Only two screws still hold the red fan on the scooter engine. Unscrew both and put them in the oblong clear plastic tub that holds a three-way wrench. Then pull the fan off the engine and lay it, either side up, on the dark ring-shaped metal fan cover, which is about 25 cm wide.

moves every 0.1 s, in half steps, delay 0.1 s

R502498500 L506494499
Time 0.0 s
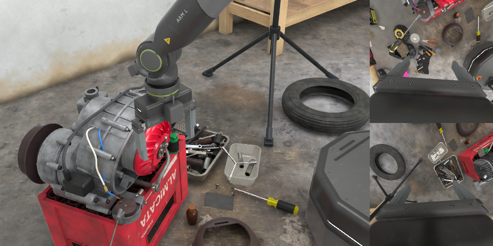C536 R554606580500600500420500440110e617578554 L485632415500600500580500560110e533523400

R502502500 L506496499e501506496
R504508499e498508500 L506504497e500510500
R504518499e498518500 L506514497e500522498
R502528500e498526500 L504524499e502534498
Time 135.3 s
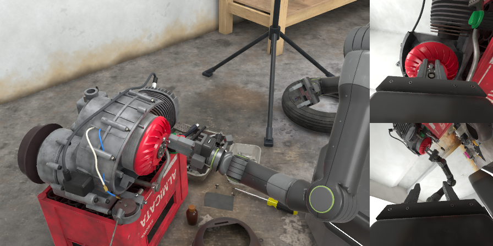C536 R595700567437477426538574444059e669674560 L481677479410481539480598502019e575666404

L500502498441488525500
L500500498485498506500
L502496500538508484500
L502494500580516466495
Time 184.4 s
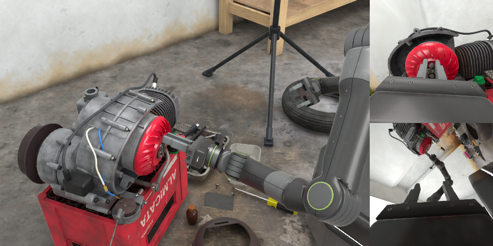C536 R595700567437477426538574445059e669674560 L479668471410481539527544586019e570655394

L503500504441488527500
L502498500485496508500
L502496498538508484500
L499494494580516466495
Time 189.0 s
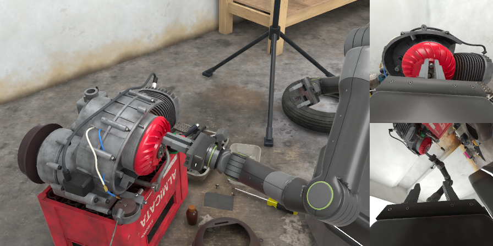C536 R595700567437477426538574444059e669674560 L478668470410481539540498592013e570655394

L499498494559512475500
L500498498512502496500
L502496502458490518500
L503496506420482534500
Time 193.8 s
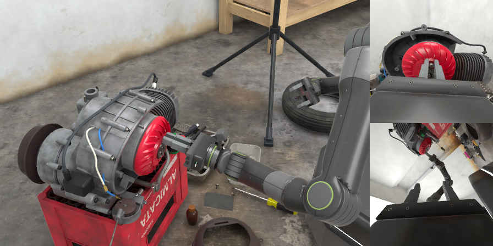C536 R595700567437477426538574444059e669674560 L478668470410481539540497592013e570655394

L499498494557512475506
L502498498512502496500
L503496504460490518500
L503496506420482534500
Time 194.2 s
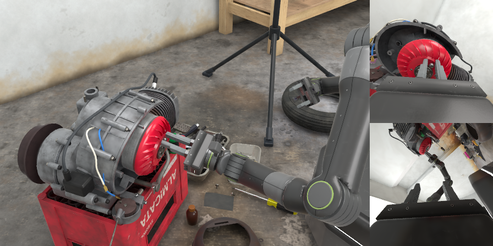C536 R595700567437477426538574444059e669674560 L478668469410481538543467584019e570654393

L505498507403480543500
L505500507399480543500
L503500508399478543500
L503500508407480540500
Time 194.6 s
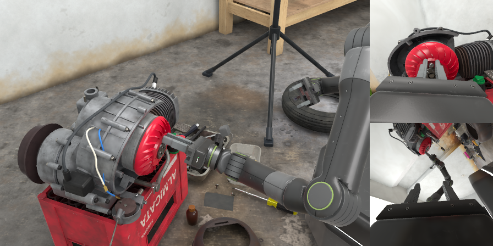C536 R595700567437477426538574444059e669674560 L479668471410480539527543586019e570656394

L503500504443488525500
L502498500481496509500
hold
L502498500500500500500
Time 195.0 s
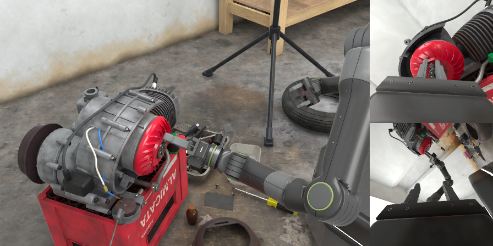C536 R595700567437477426538574444059e669674560 L479668471410480539513574567019e571656395

hold
L502498500500500500489
L500498500498500500500
L500498500504500497500
L501496496542508484500
L499494494582518466500
L499494492599522457495
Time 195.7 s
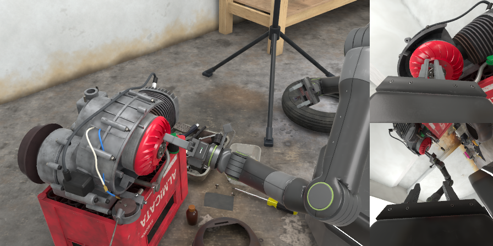C536 R595700567437477426538574444059e669674560 L479668471410480539518564575013e571656395

L499496492603520456500
L497498490603520456500
L497500492595520460510
L499500494557512475506
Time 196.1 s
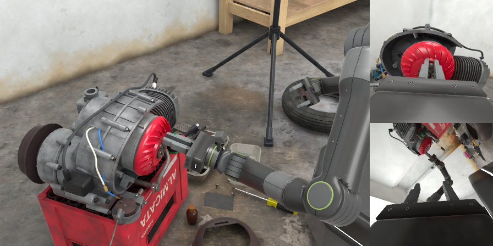C536 R595700567437477426538574444059e669674560 L478668470410481539541487590013e570655394

L502496500512502496500
L503496504460490518500
L503496506420482534500
L505496507403480541500
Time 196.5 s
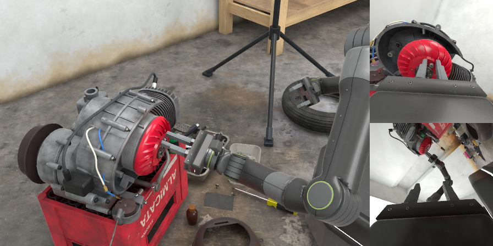C536 R595700567437477426538574444059e669674560 L478668469410481538542474587019e570655394

L505498507397480544500
L503502508397478544500
L503502506407480540489
L503500504441488525500
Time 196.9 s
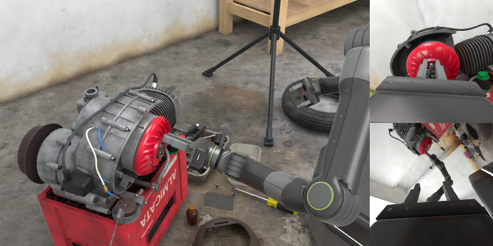C536 R595700567437477426538574444059e669674560 L479668471410481539524553582019e571656395

L502498500485496508500
L501496496538508484500
L501494494582518466495
L499494492599522459500
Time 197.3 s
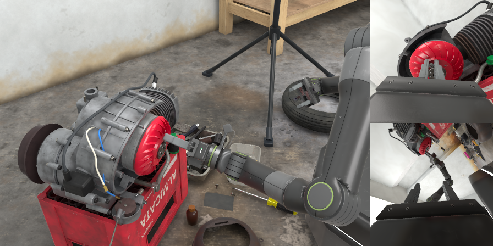C536 R595700567437477426538574444059e669674560 L479668471410480539518564574013e571656395

L499496492603522456500
L499498492603520456500
L499498492595520460510
L499498494557512475506
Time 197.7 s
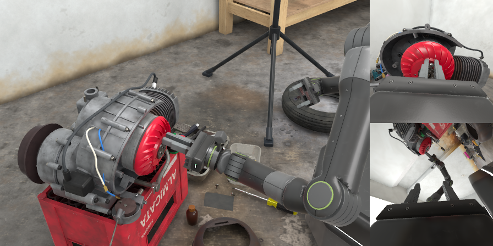C536 R595700567437477426538574444059e669674560 L478668470410481538541487590013e570655394

L500498498511502494500
L502496502460492518500
L505496505420484536500
L505498507403478543500
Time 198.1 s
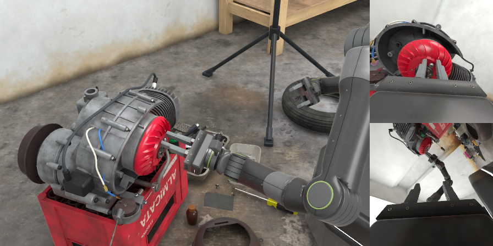C536 R595700567437477426538574444059e669674560 L478668469410481539543474587022e570654393

L503498508399478543500
L503500508399478543500
L503502506407480540489
L503502504441488525500
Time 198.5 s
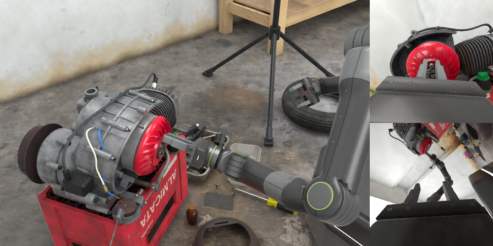C536 R595700567437477426538574444059e669674560 L479668471410480539524552582019e571656395

L502498500483496507500
L502496498538508484500
L501494494582518466495
L499494492599522457504
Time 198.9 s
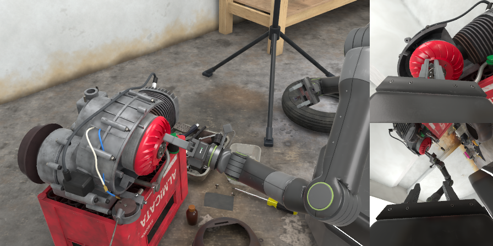C536 R595700567437477426538574444059e669674560 L479668471410480539518564575012e571656395

L499496492601520457500
L499496492603520456500
L499498492595520460510
L499498494557512475507
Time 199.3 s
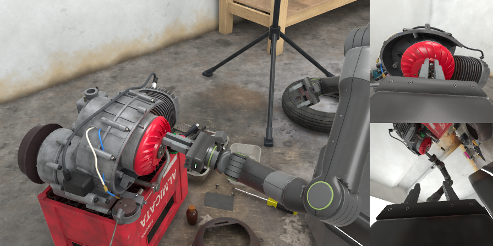C536 R595700567437477426538574444059e669674560 L478668470410481538541487590012e570655394

L500498498512502496500
L503496504460492518500
L503496506420482534500
L505498507403478543500
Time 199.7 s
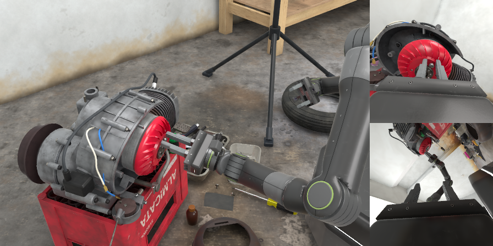C536 R595700567437477426538574444059e669674560 L478668469410481539543474587019e570654393

L505500507399480543500
L503500508399480543500
L503500506407480540489
L503502504441486525500
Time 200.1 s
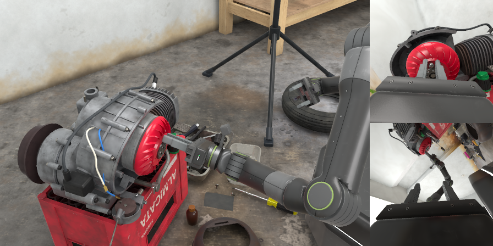C536 R595700567437477426538574444059e669674560 L479668471410480539524552582019e571656395

L502498500485496506500
L501496496538508484500
L501494494580518466495
L499494492599520459504
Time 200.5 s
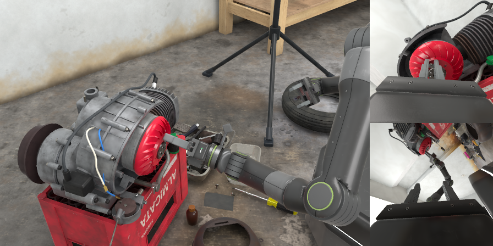C536 R595700567437477426538574444059e669674560 L479668471410480539518564575012e571656395

L499496492603520456500
L499498490603522456500
L499500492595520460510
L499500494559512475507
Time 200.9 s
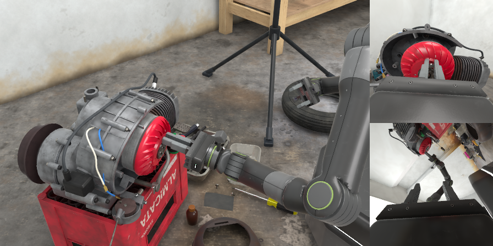C536 R595700567437477426538574444059e669674560 L478668470410481539541487590012e570655394

L500496500512502496500
L502496502458492518500
L505496505420484534500
L505498507403478541500
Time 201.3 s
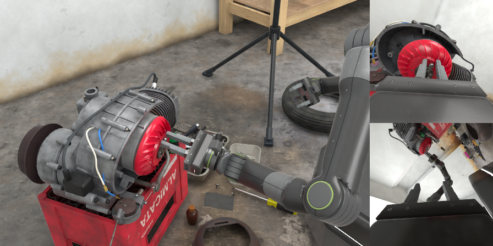C536 R595700567437477426538574444059e669674560 L478668469410481539543474587022e570654393

L503498508399478543500
L503500508399480543500
L503502506407480540500
L503500504443488525500
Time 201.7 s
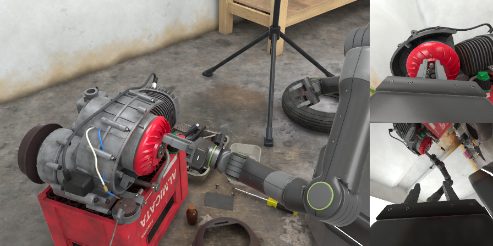C536 R595700567437477426538574444059e669674560 L479668471410481539524552582019e570656394

L502498502481496509500
hold
hold
L502498500498500500489
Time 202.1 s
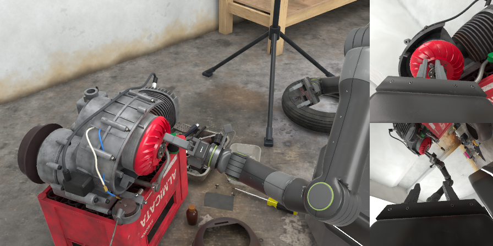C536 R595700567437477426538574444059e669674560 L479669471410480539513573567019e571656395

L502498500504500499500
L502496498540508484500
L499494494580518466500
L499492492599522457500
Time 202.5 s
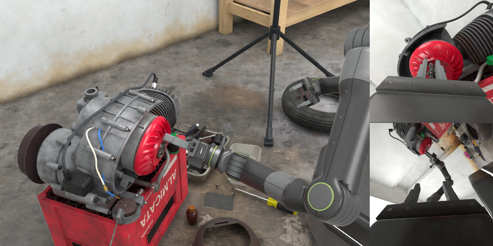C536 R595700567437477426538574444059e669674560 L479668471410480539518564575019e571657395

L499496492603522456500
L497496492603520456500
L497498492595520460507
L499498494557512477500
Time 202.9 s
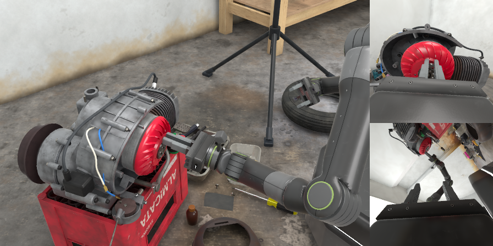C536 R595700567437477426538574444059e669674560 L478668470410481538541487590012e570655394

L500498498512502496500
L502496502460490518500
L503496506420482534500
L503496508403480541500
